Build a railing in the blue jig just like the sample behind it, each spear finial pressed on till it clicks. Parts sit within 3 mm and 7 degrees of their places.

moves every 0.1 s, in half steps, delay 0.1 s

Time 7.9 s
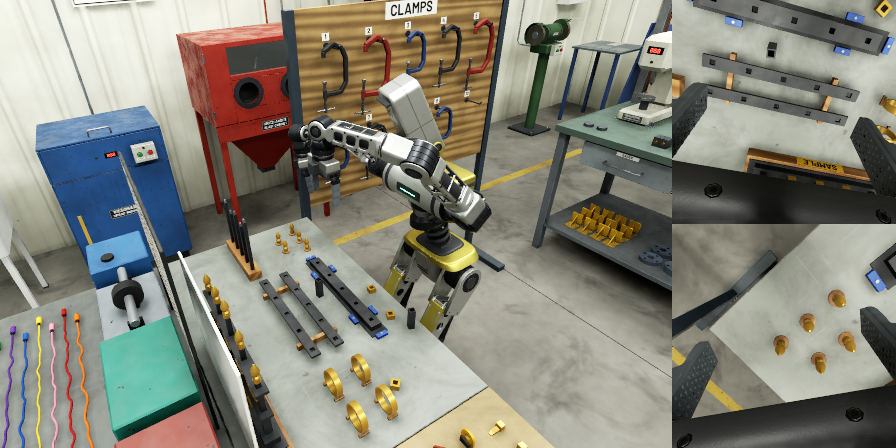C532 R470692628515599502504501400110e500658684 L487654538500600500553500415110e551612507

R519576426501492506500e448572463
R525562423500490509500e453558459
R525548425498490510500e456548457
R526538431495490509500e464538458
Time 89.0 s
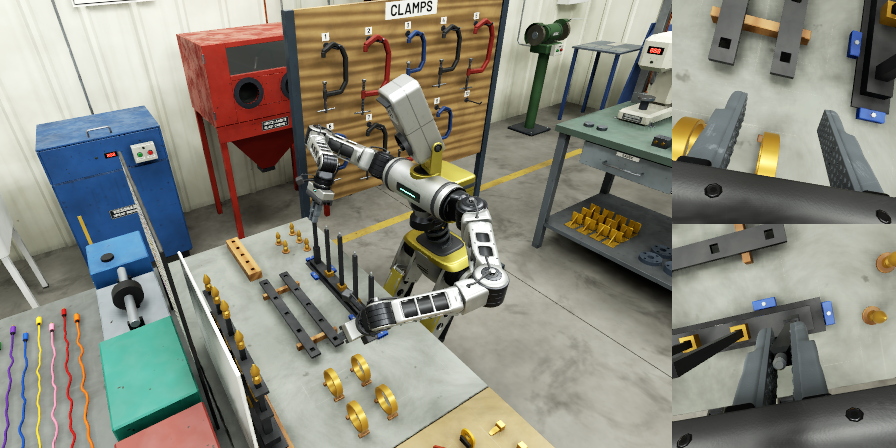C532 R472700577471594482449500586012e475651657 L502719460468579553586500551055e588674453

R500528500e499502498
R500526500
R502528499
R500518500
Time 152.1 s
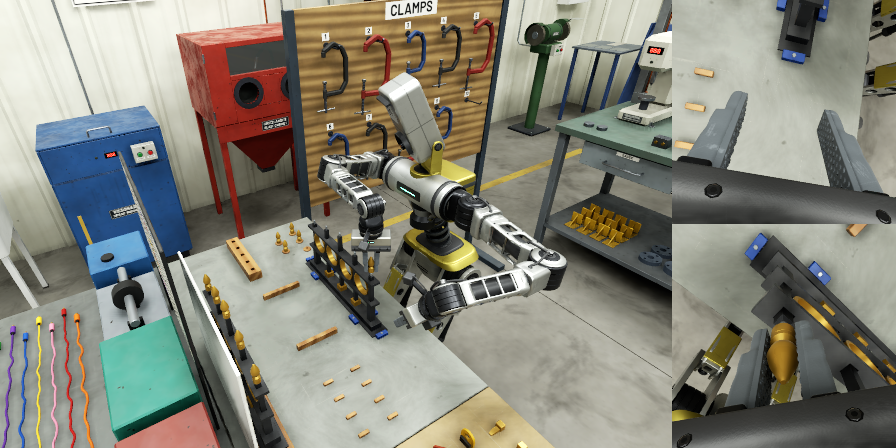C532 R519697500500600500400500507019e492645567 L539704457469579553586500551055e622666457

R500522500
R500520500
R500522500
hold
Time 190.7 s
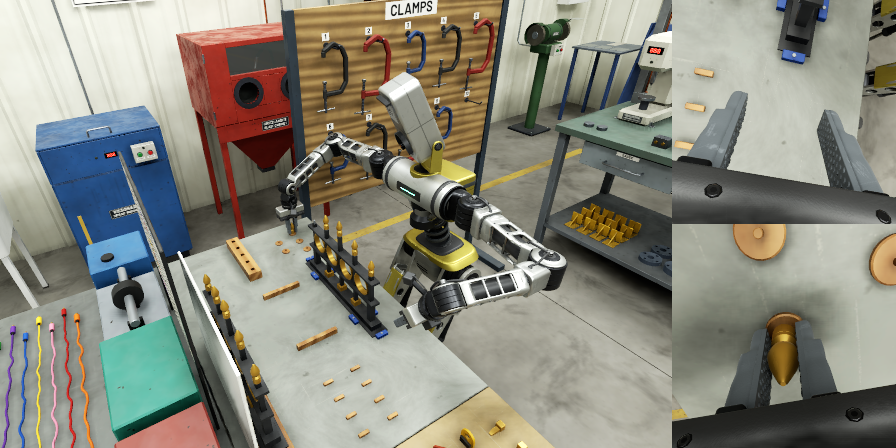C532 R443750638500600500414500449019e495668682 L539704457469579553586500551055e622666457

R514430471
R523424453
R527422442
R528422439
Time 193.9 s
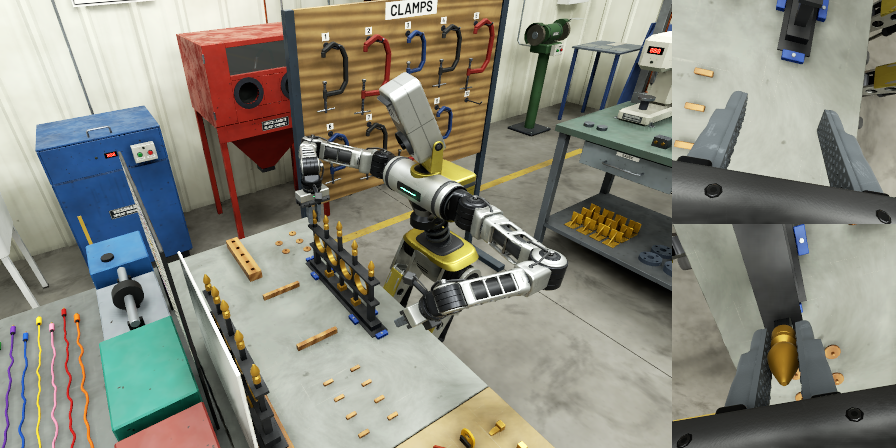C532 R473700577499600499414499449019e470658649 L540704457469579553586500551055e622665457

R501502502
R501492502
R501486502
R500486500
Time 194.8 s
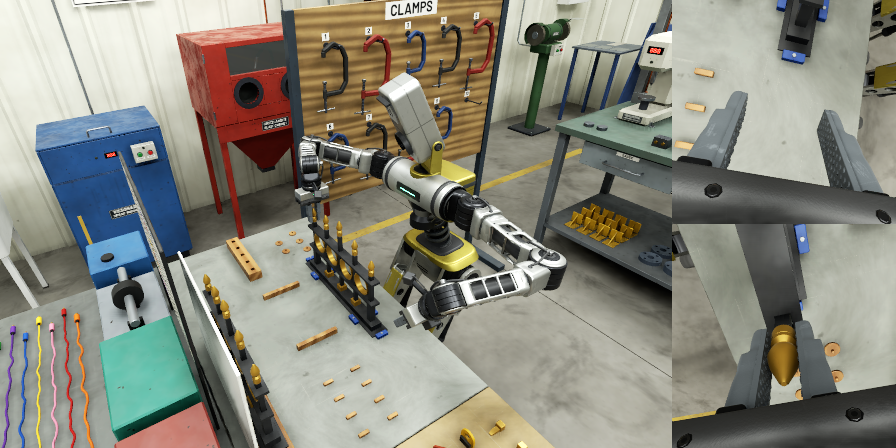C532 R473699578500600500414500449019e470657649 L539704457469579553586500551055e622665457

R500510500
hold
R502498499
hold
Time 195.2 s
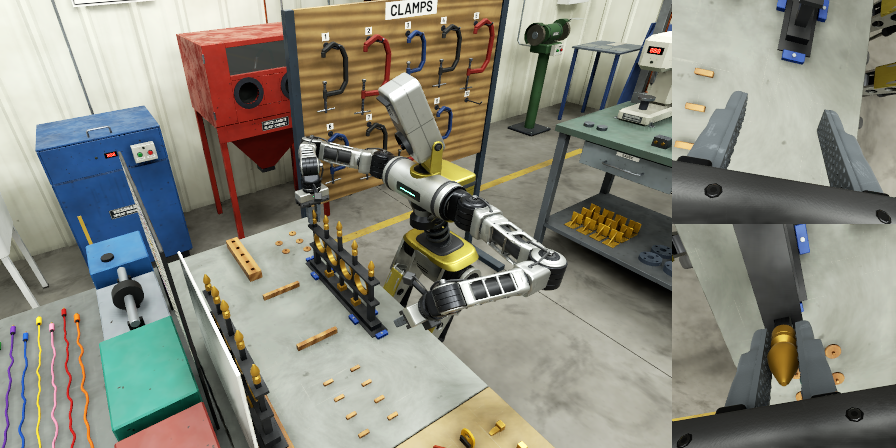C532 R473700578500600500414500449019e470658649 L539704457469579553586500551055e622665457

R501500502502500499526
hold
R500500500
hold
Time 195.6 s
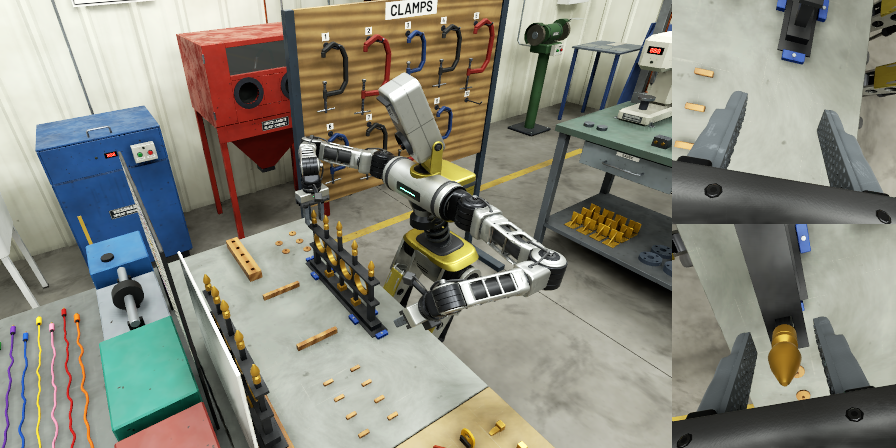C532 R473700578500600500414500449045e470658649 L539704457469579553586500551055e622665457

hold
hold
R500472500
R500444500
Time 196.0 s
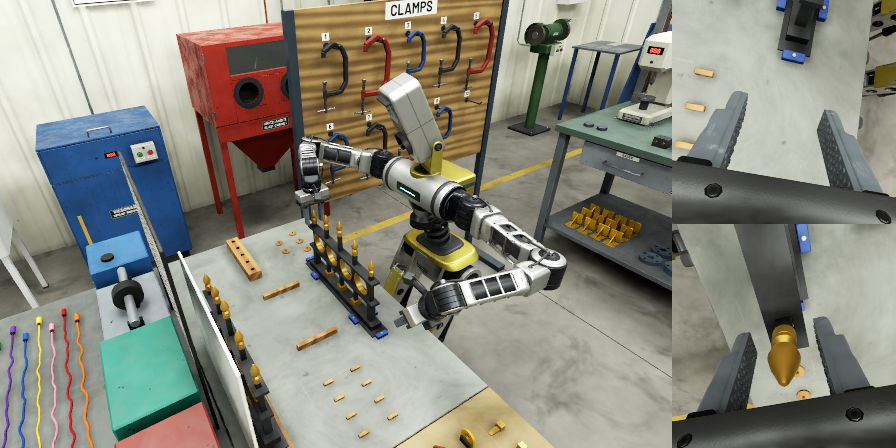C532 R473700578500600501414501449045e470658648 L539704457469579553586500551055e622665457

R499428507
R494428519
R476442541e516480528
R459464562e527486549
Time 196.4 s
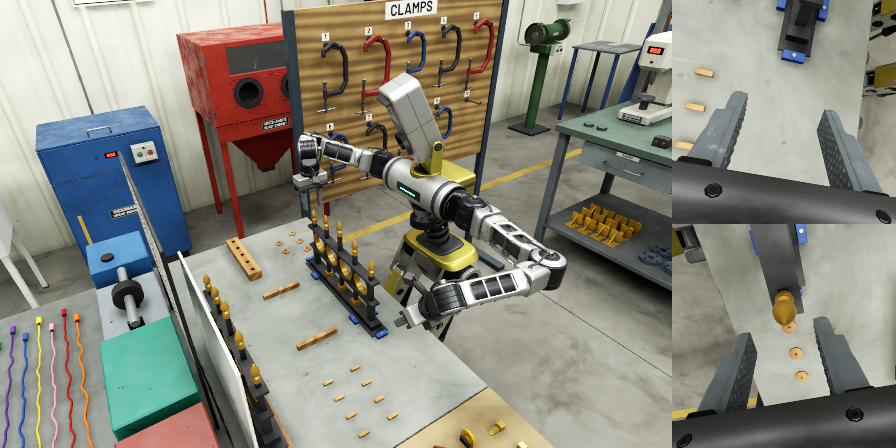C532 R472685581500600500414500449045e470653648 L539704457469579553586500551055e622665457

R453492577e534500564
R451514578
R461530566
R476536550
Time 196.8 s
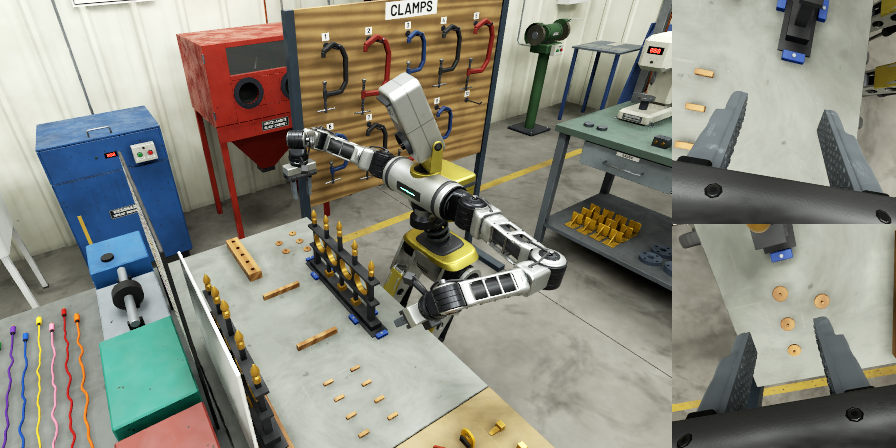C532 R462684597500600500414500449045e477653661 L539704457469579553586500551055e622665457

R488522526
hold
R500500500
hold
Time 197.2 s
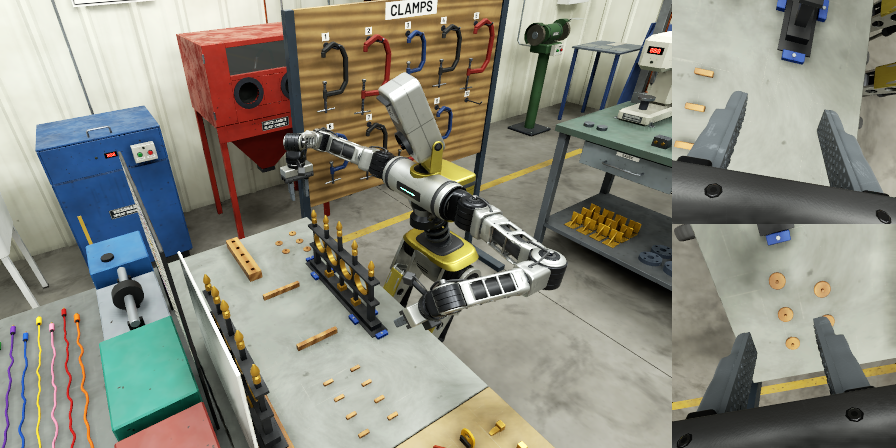C532 R459688601500600500414501449045e480657666 L539704457469579553586500551055e622665457

R500500500
hold
hold
hold
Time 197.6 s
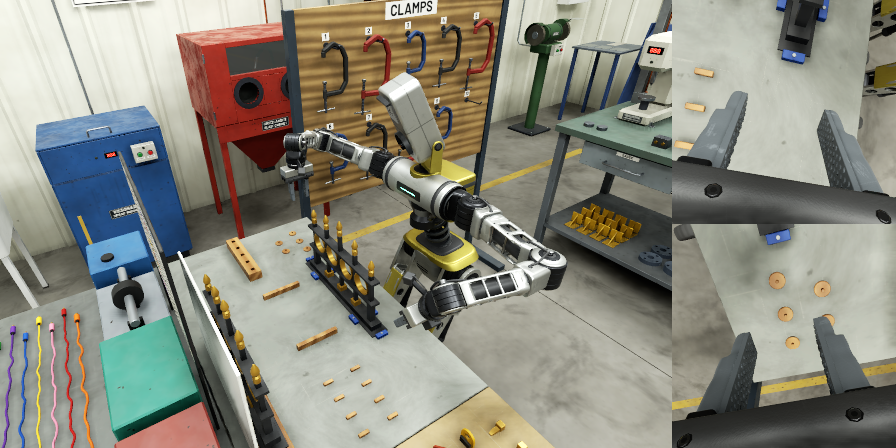C532 R459688601500600500414500449045e480657666 L539704457469579553586500551055e622665457

hold
hold
hold
hold
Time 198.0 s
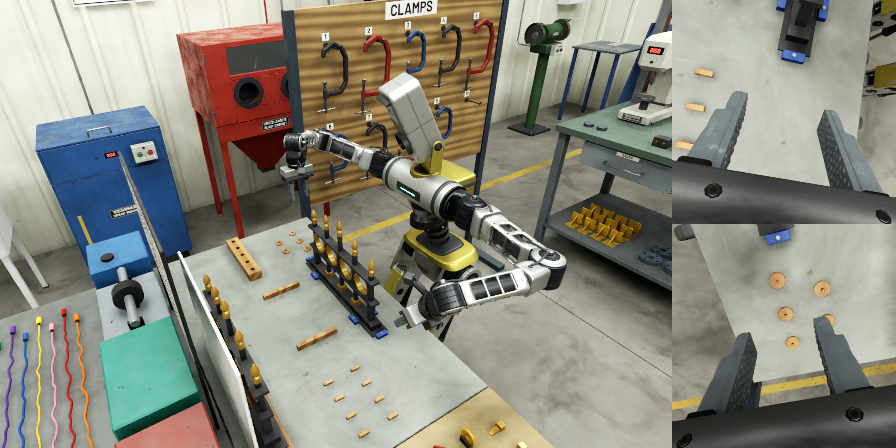C532 R459688601500600500414500449045e480657666 L539704457469579553586500551055e622665457

done
